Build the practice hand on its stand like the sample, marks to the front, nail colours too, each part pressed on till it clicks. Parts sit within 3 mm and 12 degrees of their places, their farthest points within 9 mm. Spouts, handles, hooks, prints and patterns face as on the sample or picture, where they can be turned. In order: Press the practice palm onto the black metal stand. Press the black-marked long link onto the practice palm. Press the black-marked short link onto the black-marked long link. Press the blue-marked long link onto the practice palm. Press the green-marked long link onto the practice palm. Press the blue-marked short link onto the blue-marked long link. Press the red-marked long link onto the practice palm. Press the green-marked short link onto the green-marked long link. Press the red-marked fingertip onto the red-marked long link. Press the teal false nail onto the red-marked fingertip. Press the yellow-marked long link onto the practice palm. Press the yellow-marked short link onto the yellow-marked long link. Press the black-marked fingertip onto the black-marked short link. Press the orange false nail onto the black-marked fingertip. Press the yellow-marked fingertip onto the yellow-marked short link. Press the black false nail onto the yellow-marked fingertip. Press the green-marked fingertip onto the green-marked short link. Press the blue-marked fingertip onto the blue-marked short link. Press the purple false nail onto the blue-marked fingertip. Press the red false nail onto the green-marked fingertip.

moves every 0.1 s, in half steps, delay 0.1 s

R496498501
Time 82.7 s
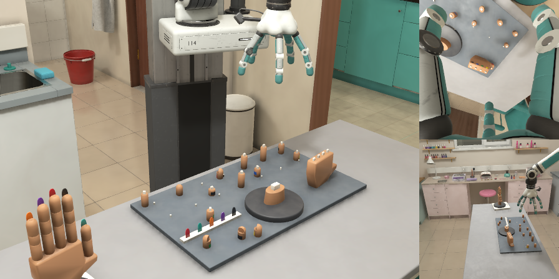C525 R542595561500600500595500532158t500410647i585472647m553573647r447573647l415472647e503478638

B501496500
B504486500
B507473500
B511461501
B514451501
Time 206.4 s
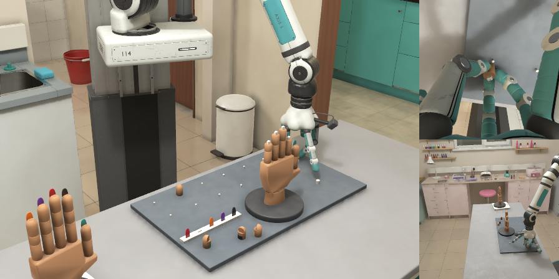C525 R564663573500600500400500501011t500488645i605466636m508512646r491512646l393465633e512515599

R499490502t500532473i494502505l506502505
R499478502i494502504l506502504
R496450501i494502504r519474476l506502504
R495426497500498500500l506502504
R494404487500484500500i496501502m482472475l506502504
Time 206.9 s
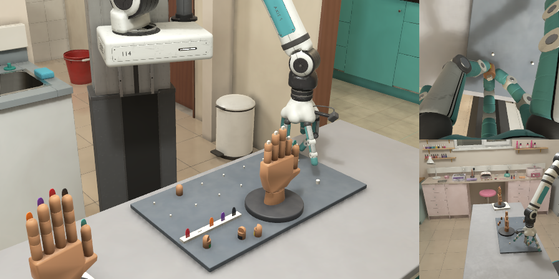C525 R564653573500600500400500500011t500488645i597468641m508512646r491512646l401468639e508509601

R491396475500468500500i496501502l506502504
R486392456500448500500l506502504
R479392441501428502500i496501502l506502503
R477398434501418502500
R479410431500414500500
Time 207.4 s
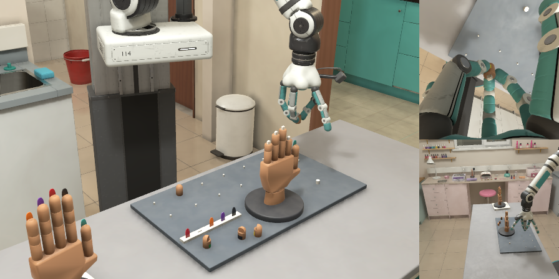C525 R560624560500600500414500448011t500488645i592470644m508512646r491512646l410470645e493495601

R479436431500414500500i498501501
R479462431500414500500
R477484432498414501500
R476494430498412501500
R477498432500412500500
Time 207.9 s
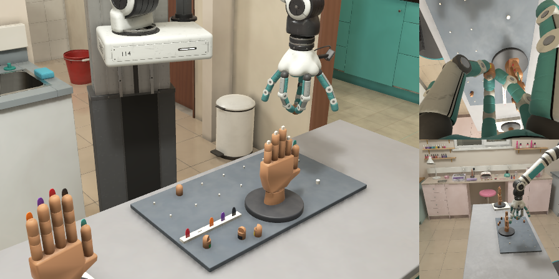C525 R554615541500600500480500402011t500488645i590471645m508512646r491512646l411471645e489495595

R477498432500414500500
R477498432498414501500
R477498432498414501500
R478498438500422500500
R484498449499434498500
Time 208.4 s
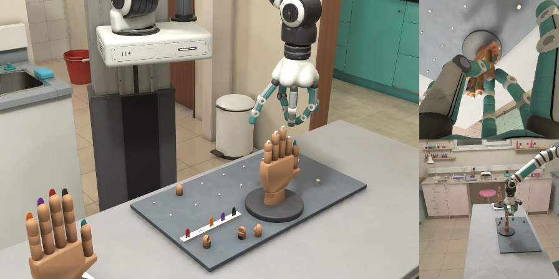C525 R548615522500600500556501417011t500488645i590471645m508512646r491512646l411471645e488500586

R488502466499454498500
R491504484498476501500
R495502495498490501500
hold
hold
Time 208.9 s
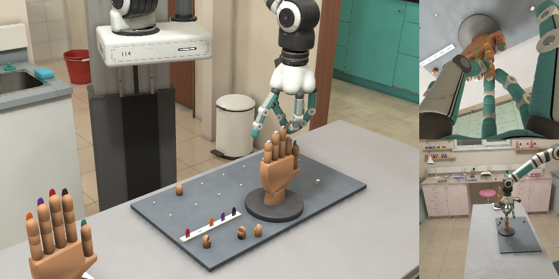C525 R547616517500600500573500432011t500488645i590471645m508512646r491512646l411471645e487502583

hold
R497498503497494497500
R497498503495490495500
R495500504497490497500
R497506503497494497500t499531474i499501500m482471474r519473475
R498510501
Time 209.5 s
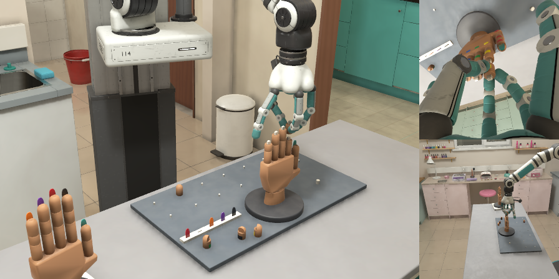C525 R547616517503600498578497437011t500488645i590471645m508512646r491512646l411471645e487501584

R499510502500498500500
R497514503
R496516501
R496516501
R496518501
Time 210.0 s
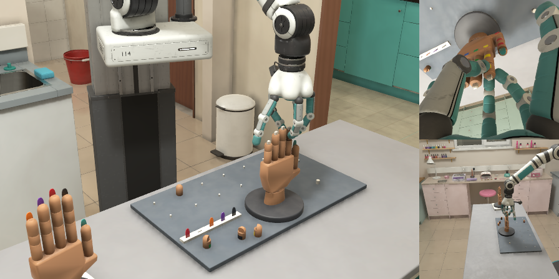C525 R547620517503600497578496438011t500488645i589472645m508511646r492512645l411471645e487502583

R496526501
R496530501t500533472m481474475r518474476
R497532503
hold
hold
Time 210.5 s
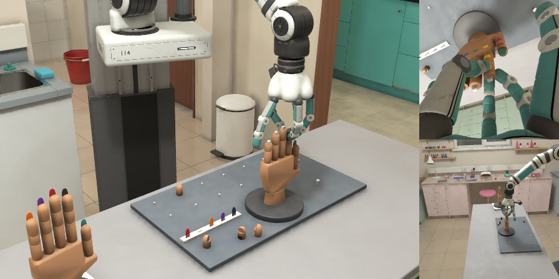C525 R547621517504600496578495438011t500489644i589472645m508512645r492512645l411471645e488503583

R496518501t500526481m485479483r514480484
R496508501500500500500t500509495m495492496r505492496
R498502501t500499500m500499500r500499500
R496496501m500501500r500501500
R496486501t500500499
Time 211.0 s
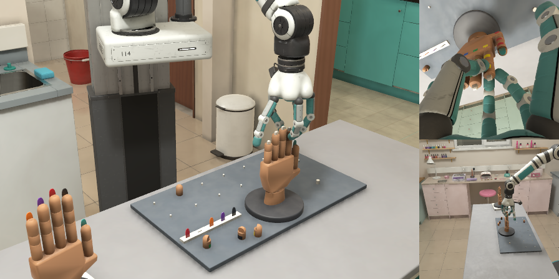C525 R547620517504600496578495438015t500486646i589472645m509513646r490513646l411471645e487502583

R496474501m500501499r500501499
R496450501t500499499m501502499r499502499
R493436498500504500500t500493500i508497496m504506500r496505500l492498496
R482446480500520500500t500488501i513495493m507508501r493508501l485495491
R465472458502538499500t500487501i513495492m507509501r493509501l484495490
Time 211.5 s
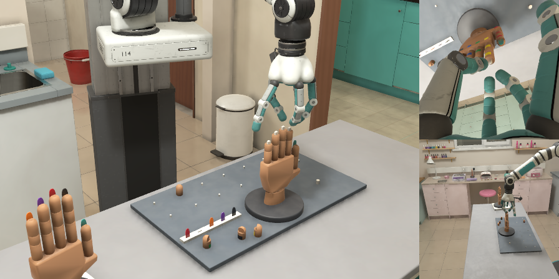C525 R545609515503600496574495433027t500479645i595469642m512518646r488518646l404469642e484498586

R447500430502558501500t500491501i513496491l485495490
R433524411505574503500i512496491m503504500l490497493
R425552403504582501500l493498494
R425572403502582501500i505498495
R430582412502576501500l498499498
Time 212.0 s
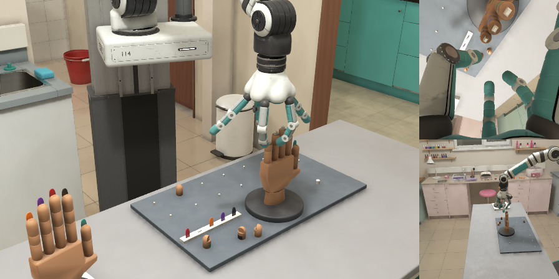C525 R528618492500600499515499401044t500470646i612464630m517524646r483524646l390464632e481510571

R439586424502566499500i501500499
R459588449499546498500i504499496
R478588475498524499500i504499496
R492580492498508501500l499500499
R496570499i503499498
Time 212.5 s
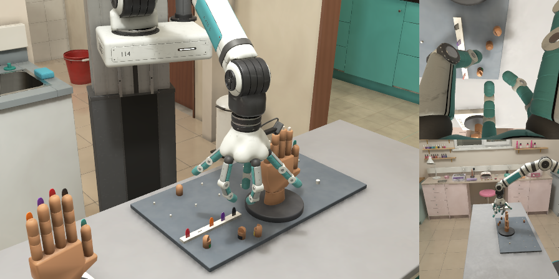C525 R519642479500600501478500402044t500470646i610464632m517525646r483524646l387463629e480528558

R498546501
R499522502i503499497
R499506502
hold
hold
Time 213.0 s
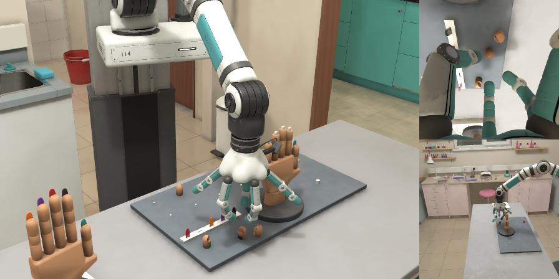C525 R519649479500600500479500402044t500470646i613463629m517525646r483524646l389464631e480532557

R498506501t500501500m500499500r500499500
R498516501500496500500t500504500m498496500r502497500
R497528503
R498534501499496498500t500504500m497496500r502497500
R498540501t500504500m497496500r503497500
R498538501t500504500r502497500
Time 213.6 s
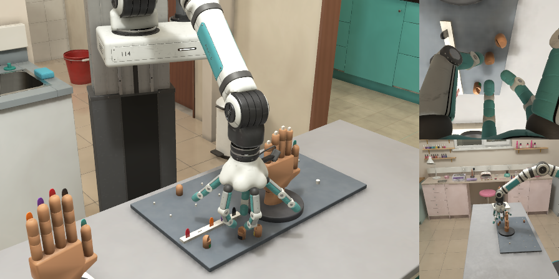C525 R519656479500600500481500402035t500475646i613463629m515521646r484521646l389464631e481538555

R497530503t500504500m497496500r503497500
R499518502t500504500m497496500r502496500
R499510502t500504500m497496500r502496500
R498504501t500504500m497496500r503496500
Rt500504500m497496500r503496500
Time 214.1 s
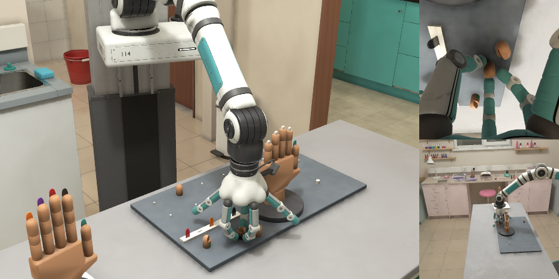C525 R519663479500600500481500402023t500481646i613463629m511515647r488516646l389464631e482542554

R496498501t500504500m497496500r503496500
Rt500504500m497496500r503496500
Rt500499500m499499500r503496500
Rt500501500m499498499r501499500
Rt500515491i497501503m491488491r508489492l500501500
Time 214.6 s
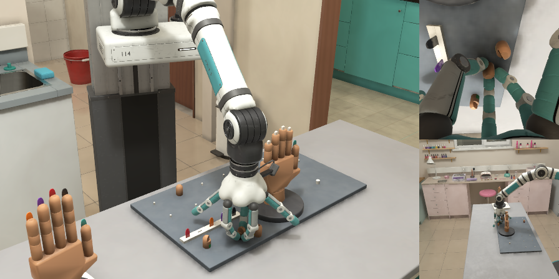C525 R519663479500600500481500402015t500483647i613463629m509512648r491512647l389464631e481542554

Rt500527481i494502505m485480483r514482484l503501503
R499488502t500527480i494502505m485480483r514481483l506502505
R499474502500502500500t500526481i494502505m485481484r514481484l507502505
R499444504500508500500t500525482i494502505l506502505
R503414512500520500500i494502505l506502504
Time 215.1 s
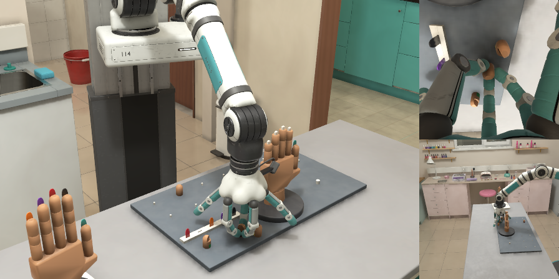C525 R519659479500600500480500402011t500487645i607465634m509510646r492511646l396467637e481537556

R511392524500542500500i494502504l506502504
R517386537500566500500t500526481i494502504m483480483r515480483
R521384546500582500500i494502504l505501503
R525386551502590499500t500529478i493502504m482478480r517477480l505501503
R525396551502594499500t500532474m480476477r518475477
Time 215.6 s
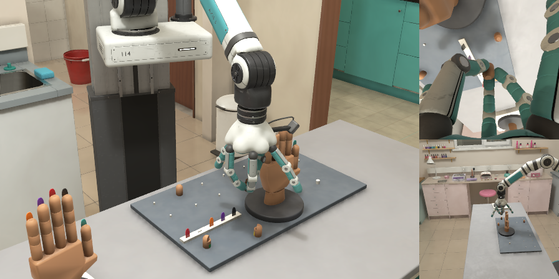C525 R524630488500600499431499427011t500487645i598468641m508510646r492511646l403469642e480514567

R525414551502594499500t500533472i496501502m479475475r519474475
R524444549502592499500i496501502
R524472549502592499500i496501502
R521492546500588500500
R520496540500576500500
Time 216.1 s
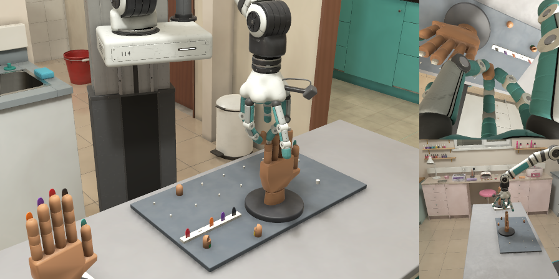C525 R531614502500600500400500506010t500487645i591470644m508510646r492511646l406469643e481503577

R512498530502552499500
R505498517502528499500
R498498507500512500500
Rt500528478i498501501m481478479r517477479l502501501
R498498501t500523484m484482484r515481484
